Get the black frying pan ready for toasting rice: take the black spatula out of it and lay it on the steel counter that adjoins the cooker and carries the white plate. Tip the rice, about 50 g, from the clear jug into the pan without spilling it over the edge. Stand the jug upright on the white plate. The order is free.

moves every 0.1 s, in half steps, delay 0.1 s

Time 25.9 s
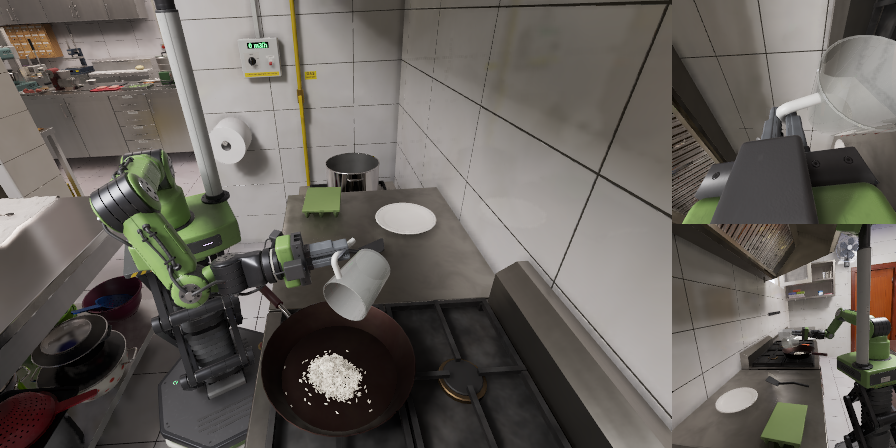C533 R500599386598489515514597482011e402567381

R526496612463498500500
R526500612463496500500
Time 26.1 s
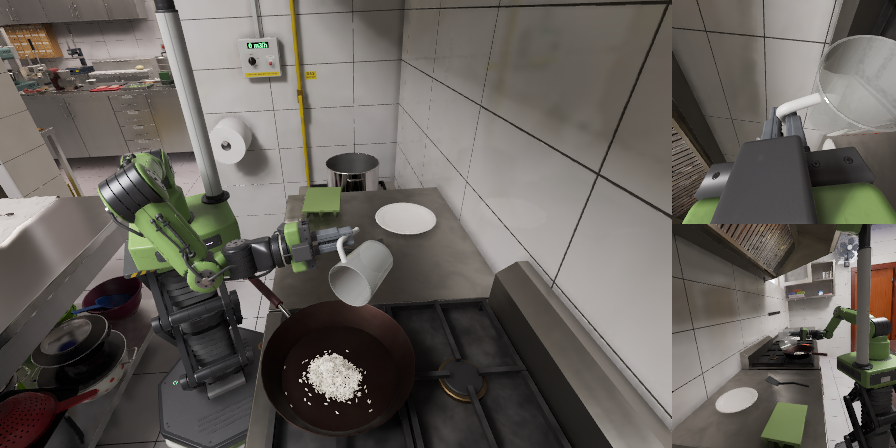C533 R504599400598492518514593466011e407564385

R526502612463494500500
R525504610463494500500
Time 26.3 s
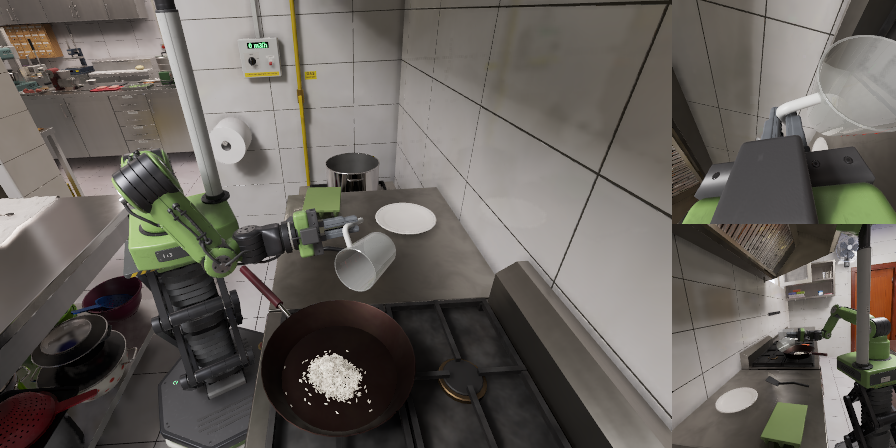C533 R506600409598493520515589457011e412562389

R525506610466494501500
R526508612464492502500
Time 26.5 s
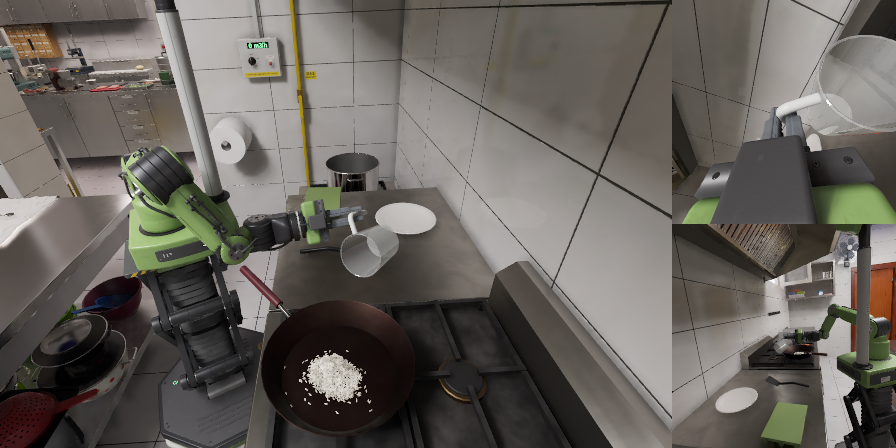C533 R509600420597496522516583446011e417560393

R526510612464490502500
R524510613464490502500
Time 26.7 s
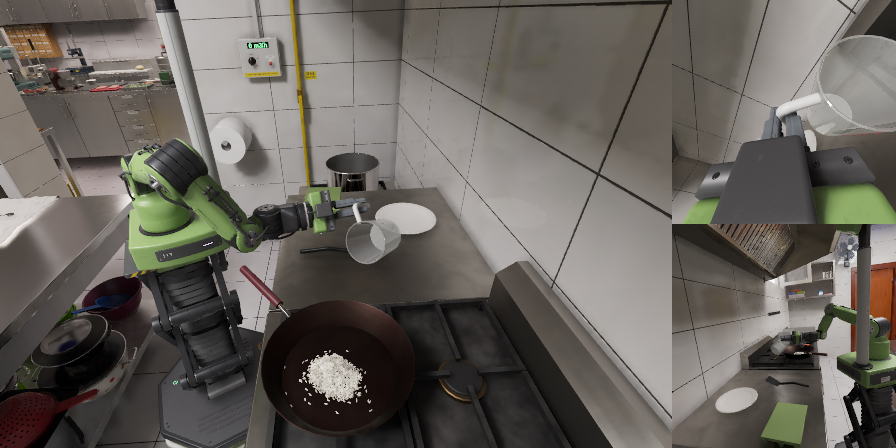C533 R512602432597500525517575436011e423558399

R523514611464490502500
R523514611464488502500
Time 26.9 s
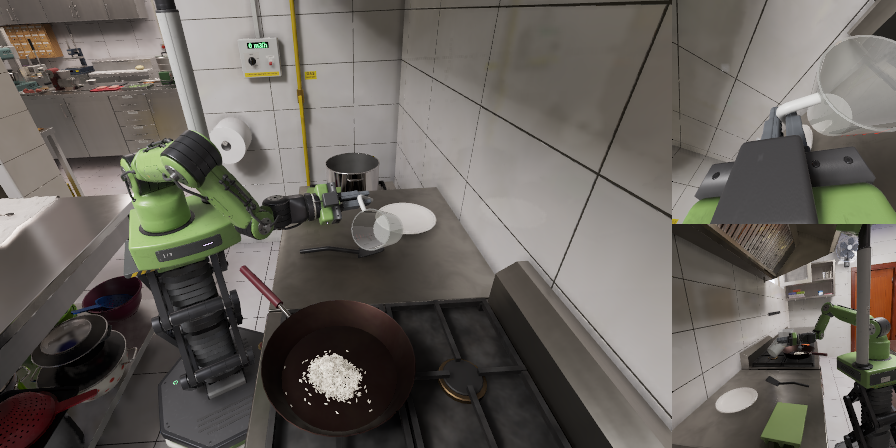C533 R515603444596504529519566428011e428557406

R522516609463488504500
R522518609464486506500
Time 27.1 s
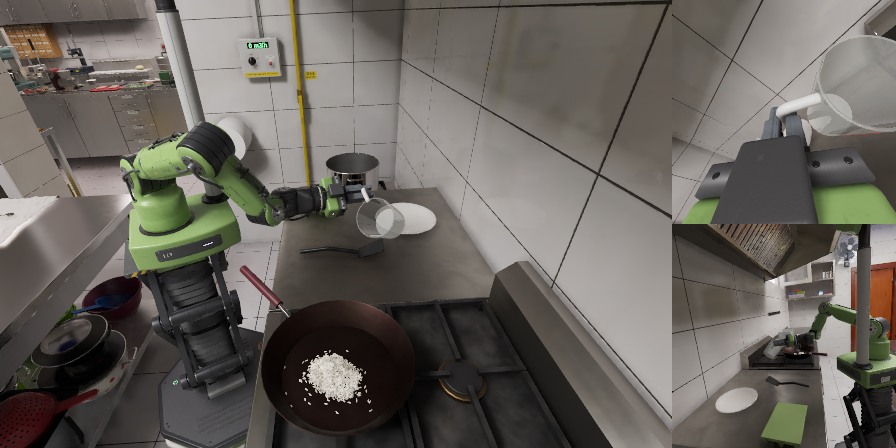C533 R517605456594509532522557421011e432554414

R522520609464486506500
R522522609464484506500e529474601
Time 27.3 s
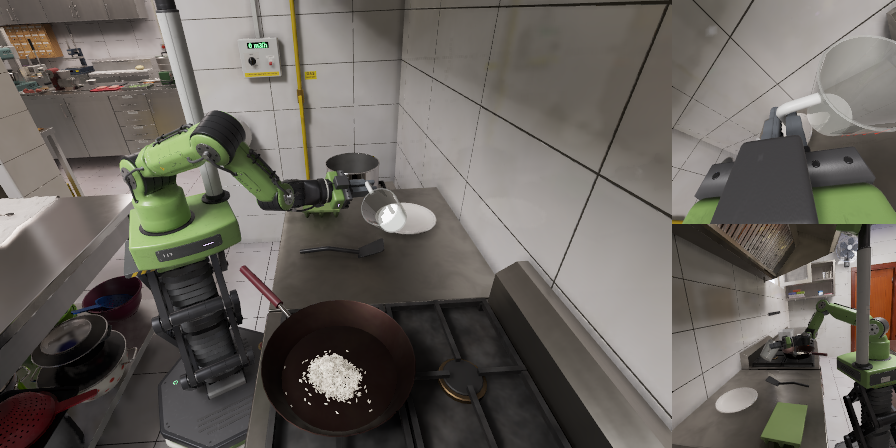C533 R521609470592517536526544414011e436551423

R522522609464484506500
R522524609465484508500
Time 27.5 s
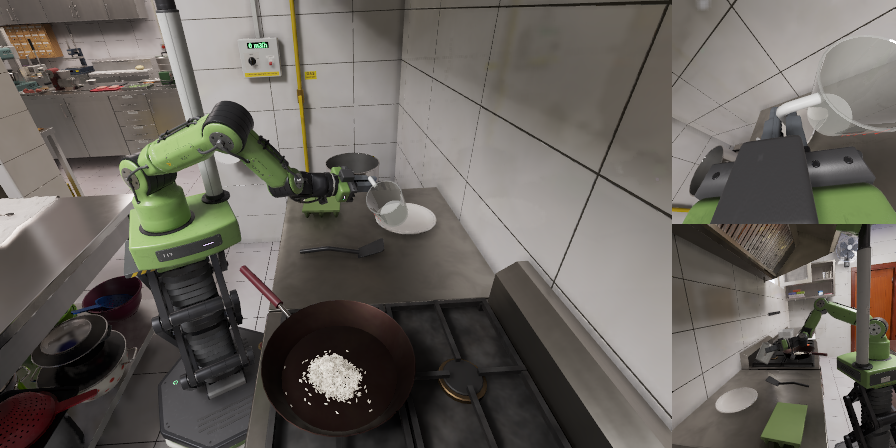C533 R523611479590522539530536411011e438549434

R523526606466484510500
R522528605466482510500
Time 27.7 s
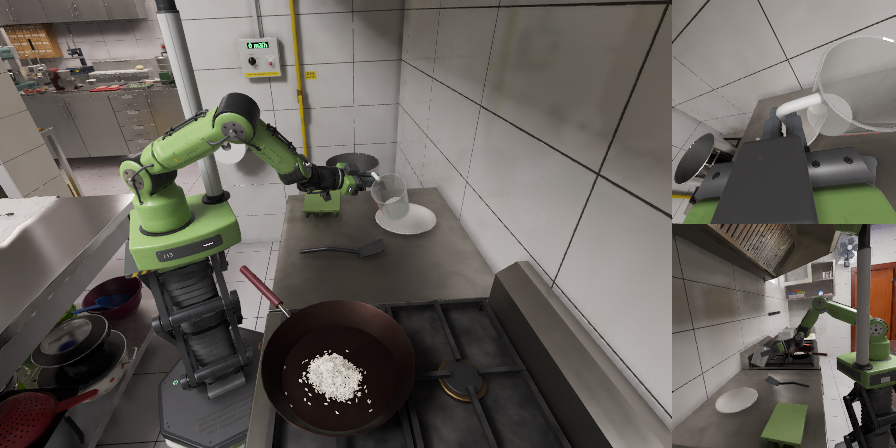C533 R526614493586531541535523409011e440549443

R521532603468482509500
R521538603469482510500
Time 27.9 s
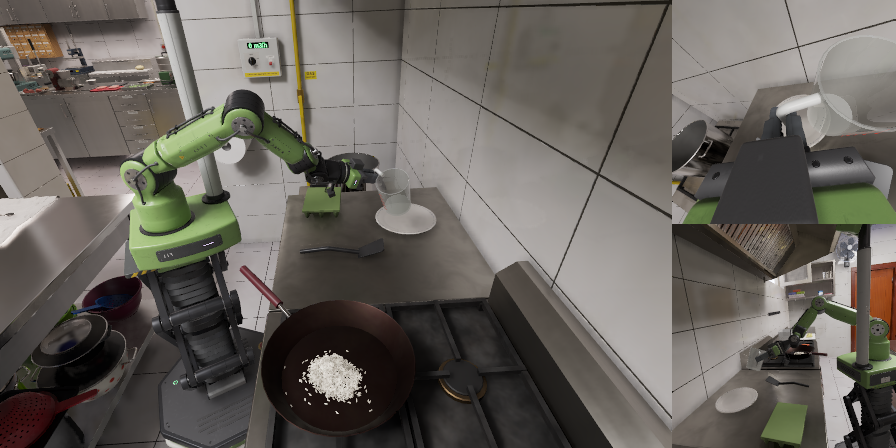C533 R529618504582538543541514410011e442551451

R519546599470482512500
R518556593468480513500
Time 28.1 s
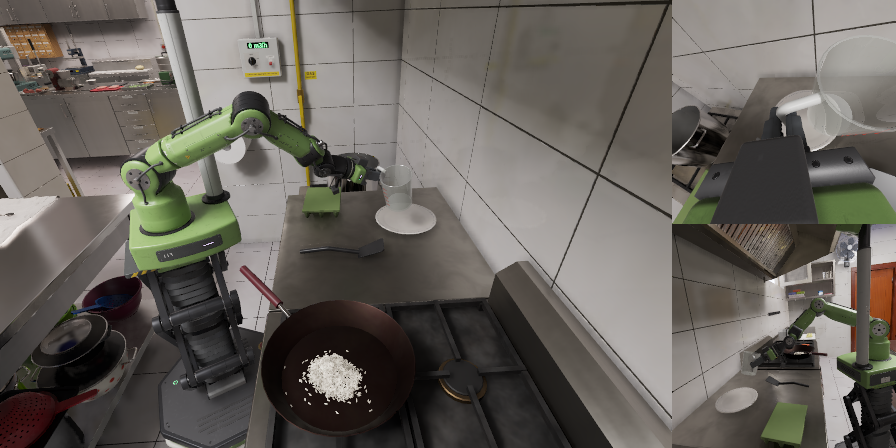C533 R531621512578544544545508411011e443555460

R512570574468480513500
R505578554471480514500
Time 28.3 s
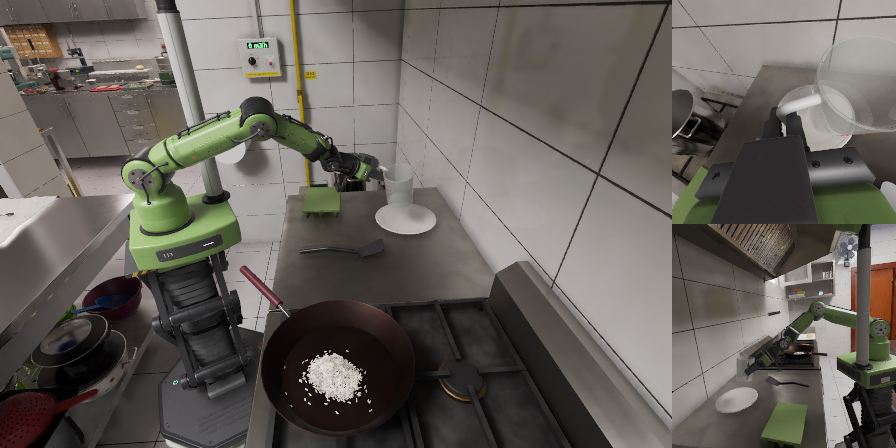C533 R533630523571555543553499415011e444562469

R498574529477484513500
R494562510483488510500
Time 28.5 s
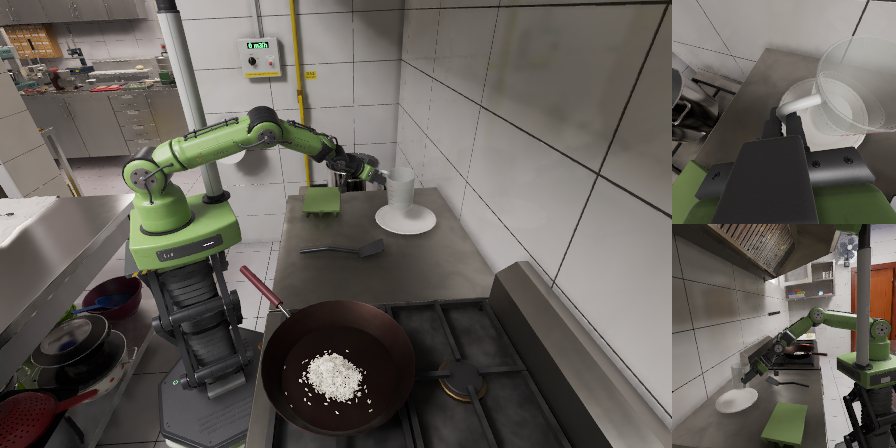C533 R533638527565562543558494419011e445569474

R495544498490492503500
R497528499
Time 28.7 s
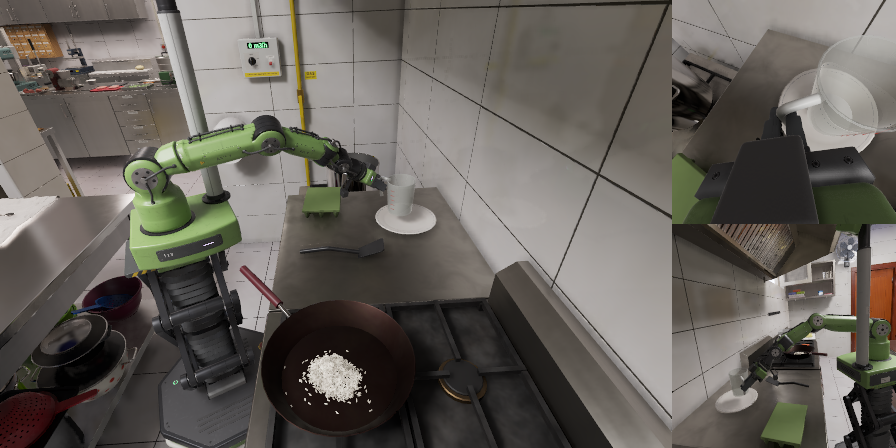C533 R533643528563565542560492421011e445574475

R496512497
R497502499
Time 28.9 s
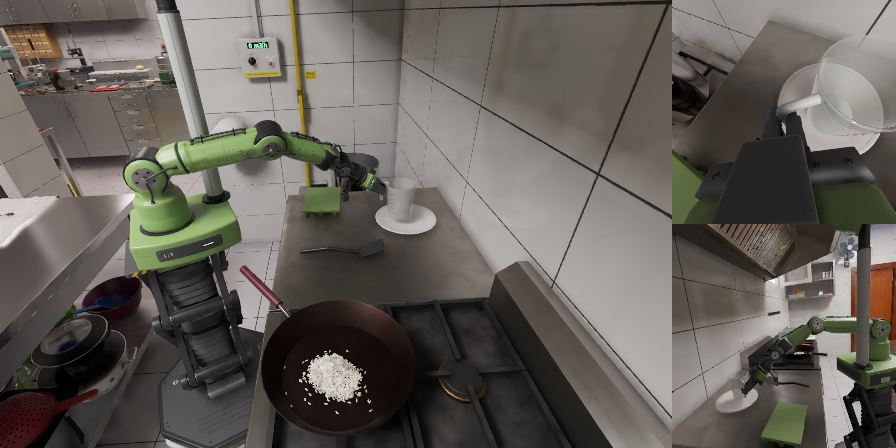C533 R533646527563565542561492421011e446576475

R497496499500502500500
hold
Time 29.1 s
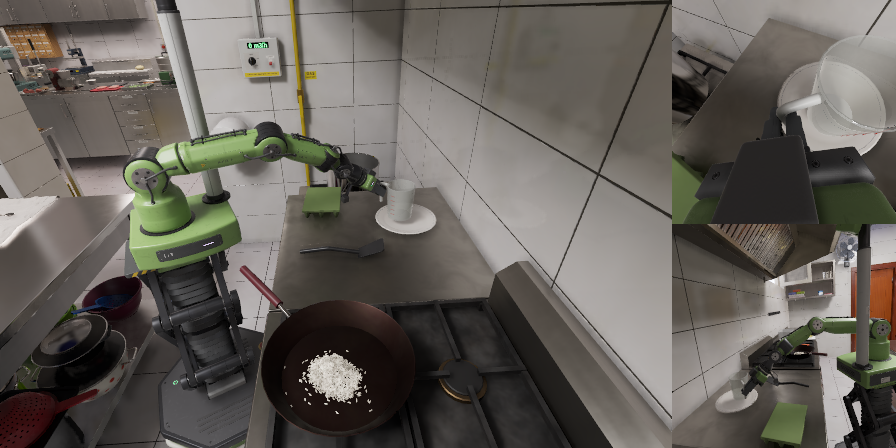C533 R533646527563565542561492421011e446576475

hold
hold
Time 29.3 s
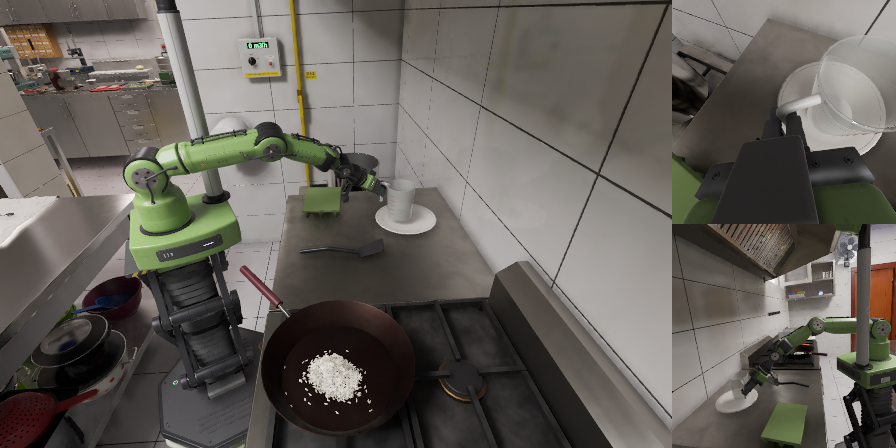C533 R533646527563566542560492421011e446576475

hold
R498496497
R497498495
hold
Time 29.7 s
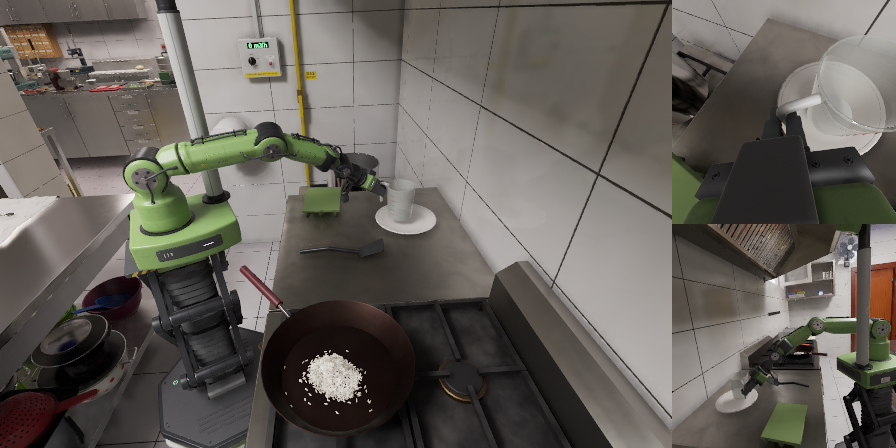C533 R533646527563565542560492421011e446576475

hold
hold
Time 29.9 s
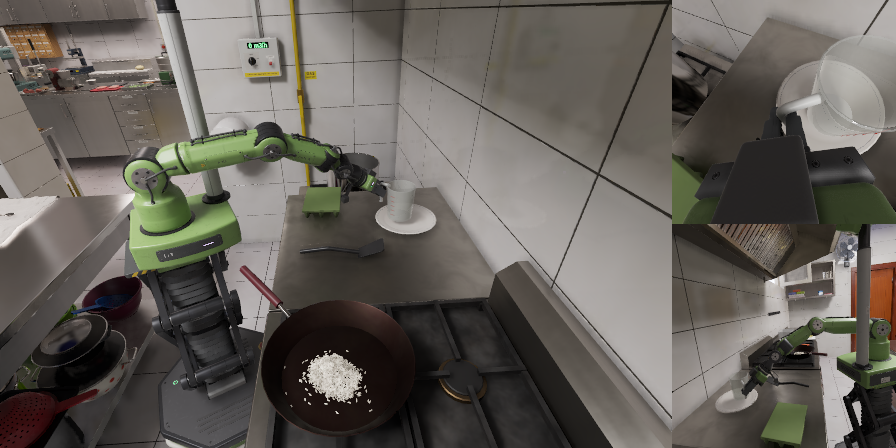C533 R533646527563566542560492421011e446576475

R497504499
R497514499499500498500
R497520499
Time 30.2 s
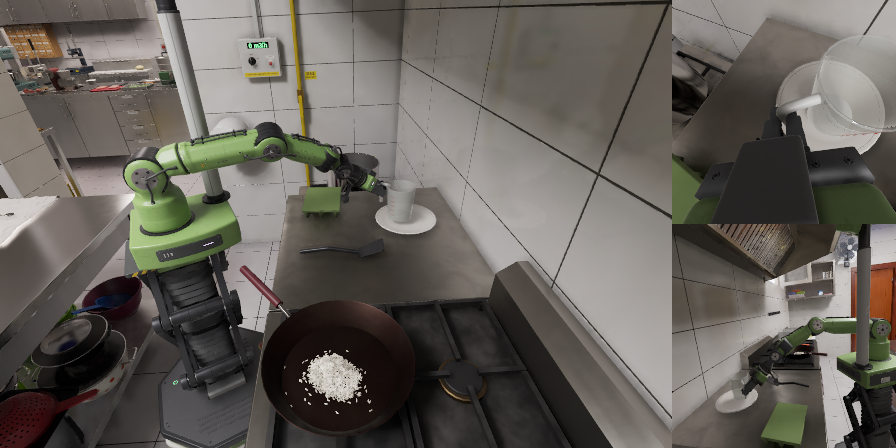C533 R533647527563566542560492421011e446577475

R497520499
R498514501
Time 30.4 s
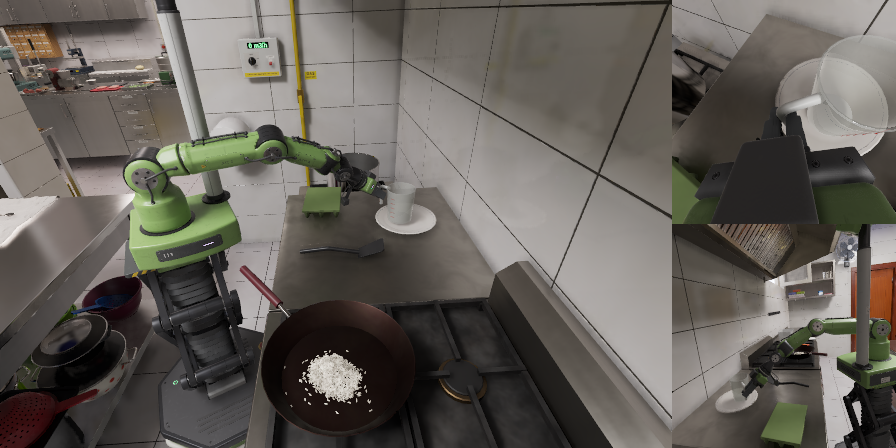C533 R533650527563565542560492421011e446579475

R496510500500500500521
R496504500
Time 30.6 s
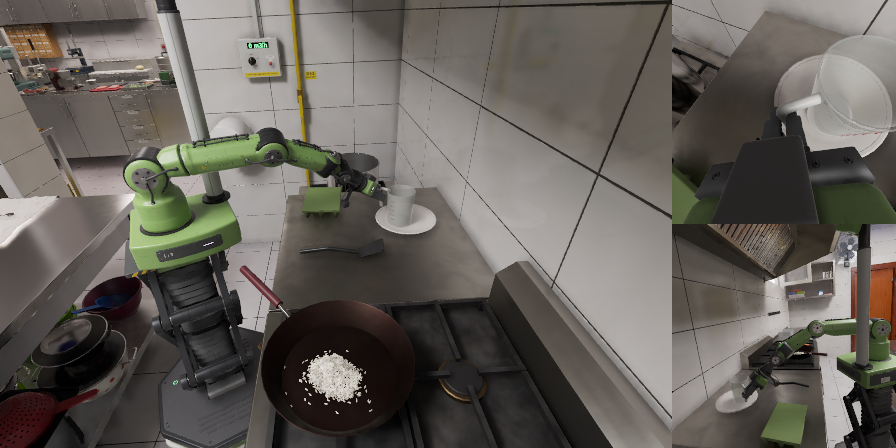C533 R533652527563566542561492421011e446581476

hold
hold
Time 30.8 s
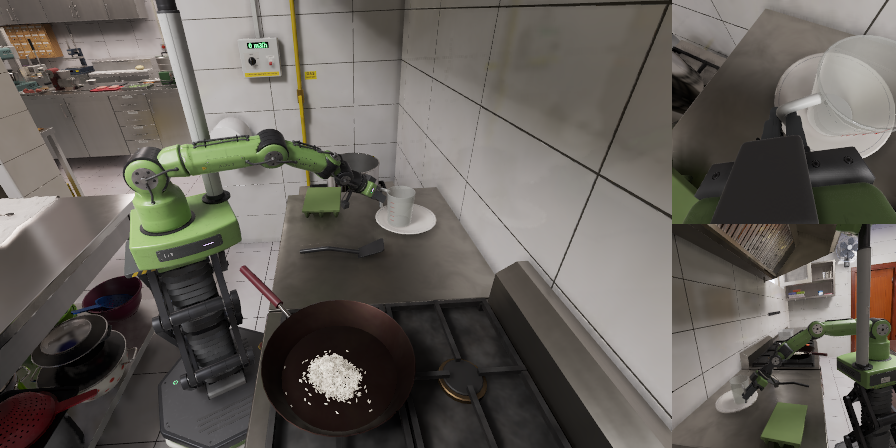C533 R533652527563565542561492421025e446581476

hold
hold
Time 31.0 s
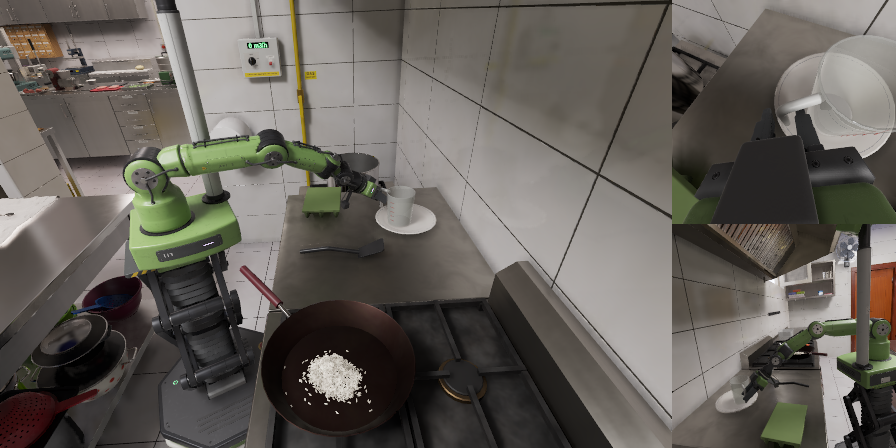C533 R533652527563566542561492421032e446581476

hold
R491490496
R482480489500500500503
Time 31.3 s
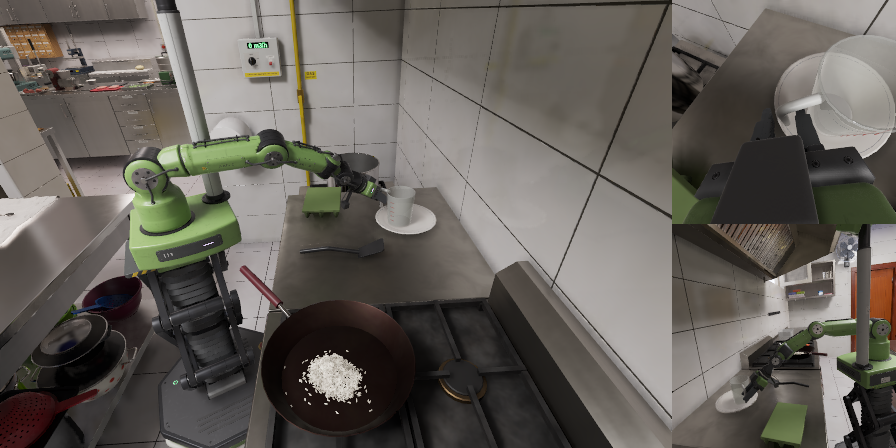C533 R533652527563566541561492421032e446580475

R468462479
R454448471500500500536
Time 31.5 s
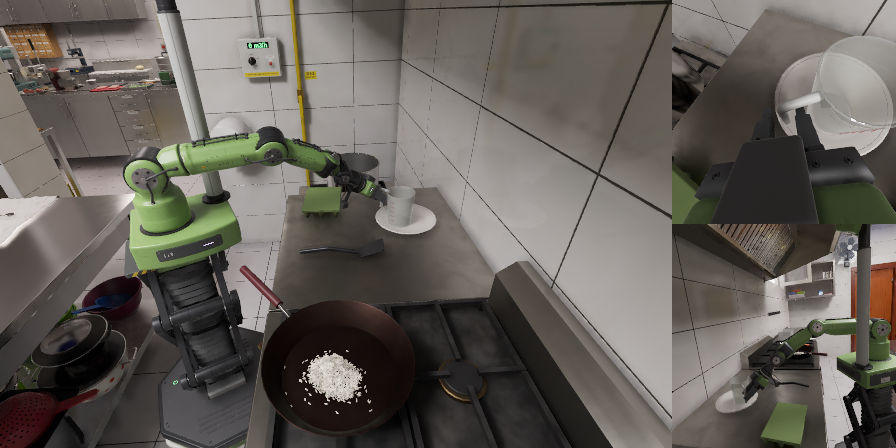C533 R531650526563566541560492421034e446573473

R444434465
R440424463500500500540
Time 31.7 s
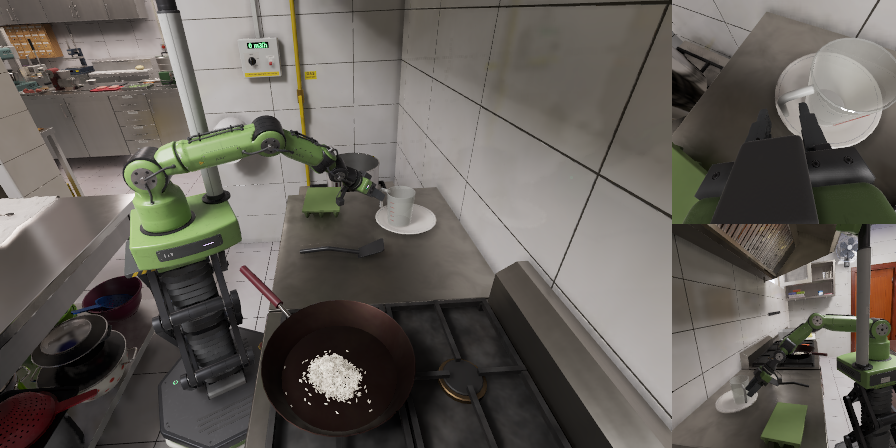C533 R526644522563565541560492421056e444562469

R442420466500500500531
R448420469
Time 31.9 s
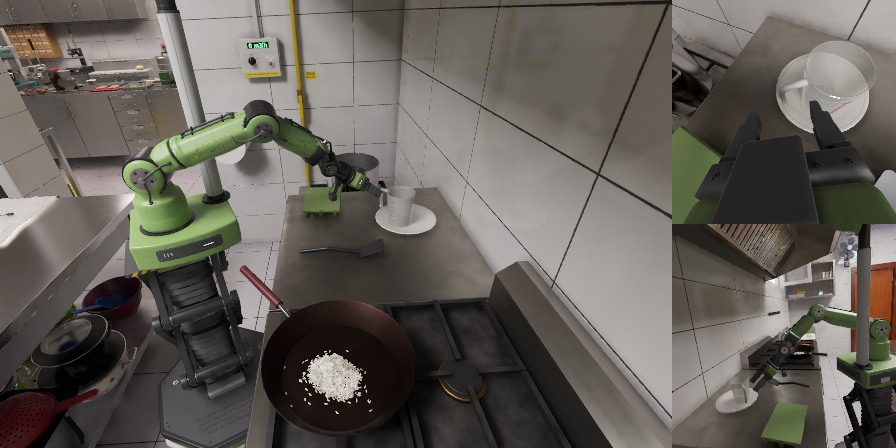C533 R520636518564565541560492421085e441552466

R459428475
R470438483
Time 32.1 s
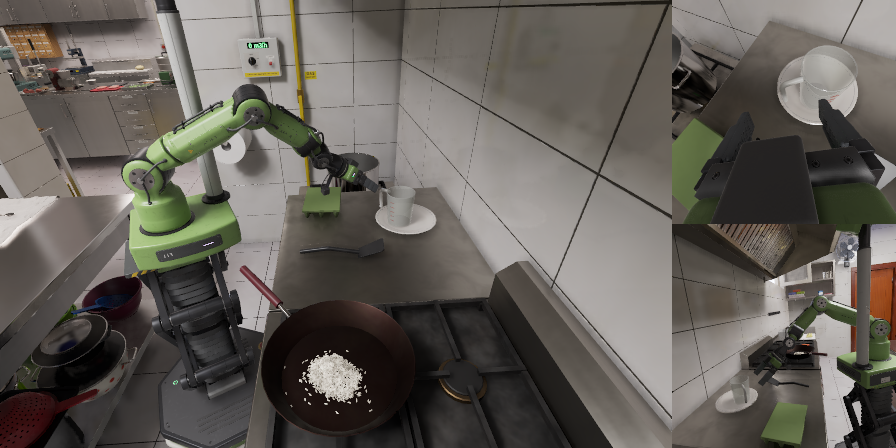C533 R514626514564565541560492421094e437544463

R481456490
R490472494
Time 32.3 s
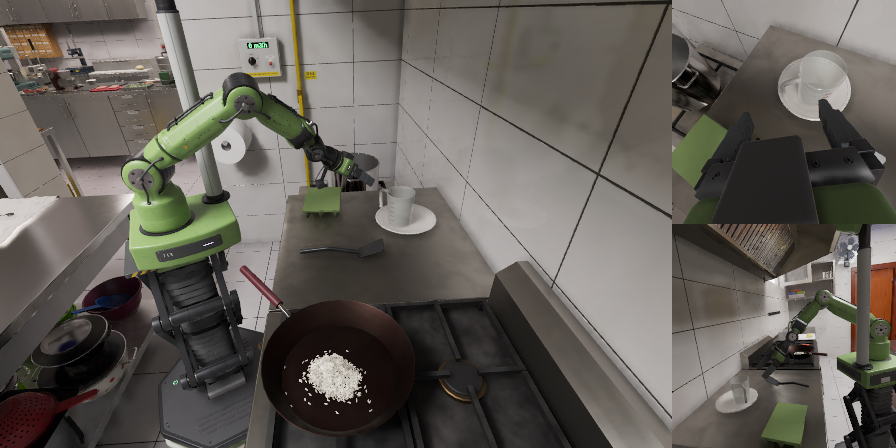C533 R513622513564565542560492421094e435539462

R494486497
hold
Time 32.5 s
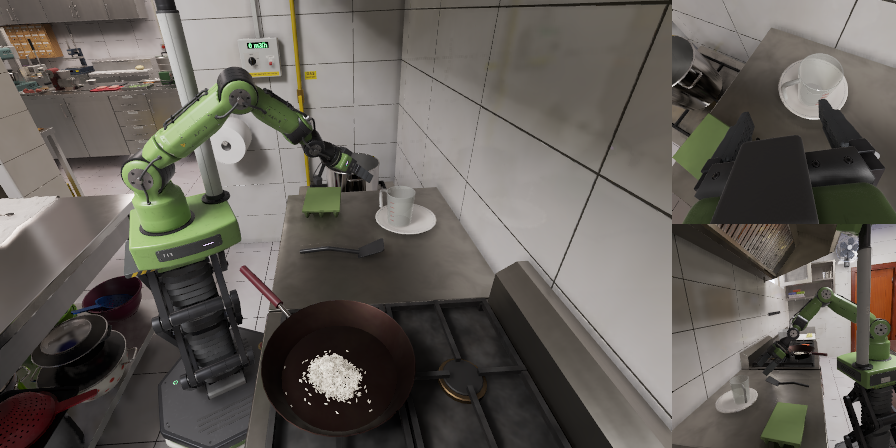C533 R512620513563565541560492421094e434538461

hold
hold
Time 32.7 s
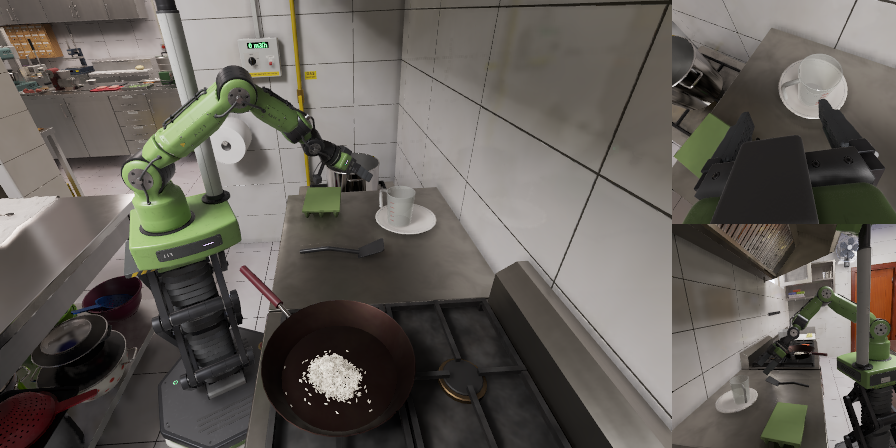C533 R512620513563565541560492421094e434538461

hold
hold
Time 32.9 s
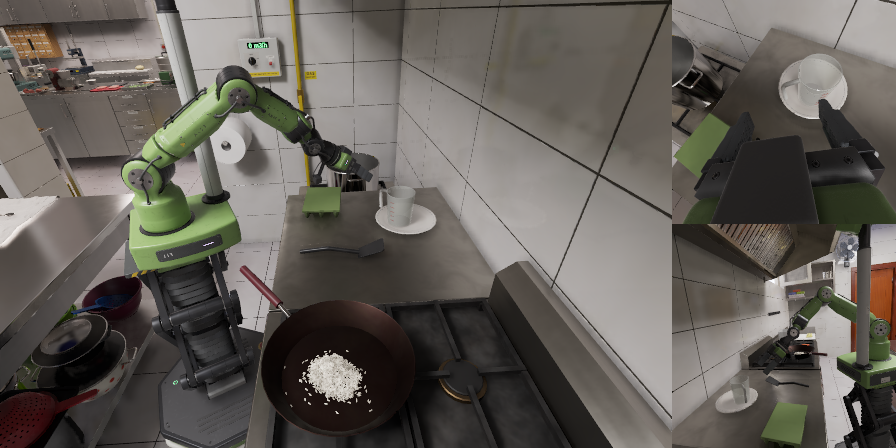C533 R512620513563565541560492421094e434538461

hold
hold
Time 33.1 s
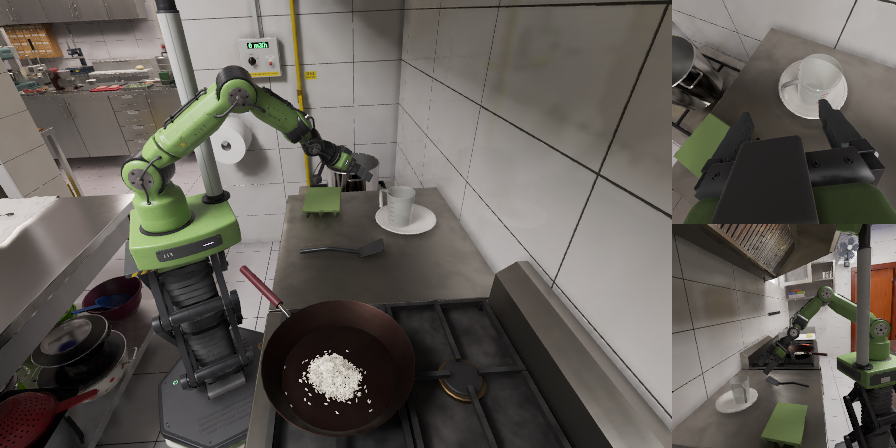C533 R512620513563565541560492421094e434538461

hold
hold
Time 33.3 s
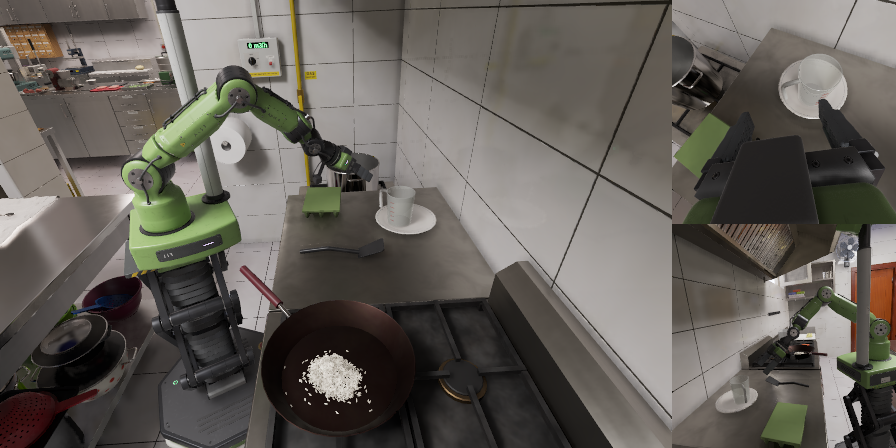C533 R512620513563565541560492421094e434538461

done
